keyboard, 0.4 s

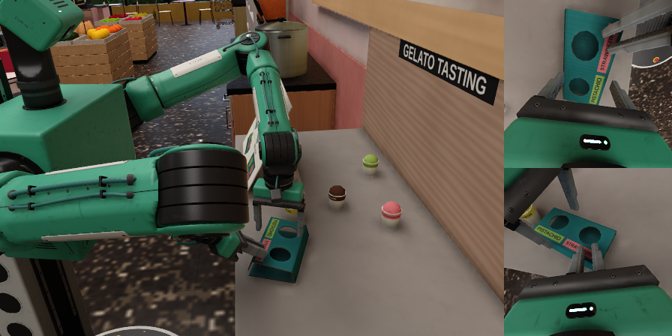R -8 573 734, 73 64 25, 33 0 -94, 15. L 40 561 801, -1 100 0, -96 -1 29, 91. Base. Camera 631, -2 44 90, 100 4 0

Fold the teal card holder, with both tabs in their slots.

L> d6 f4 w1 z19
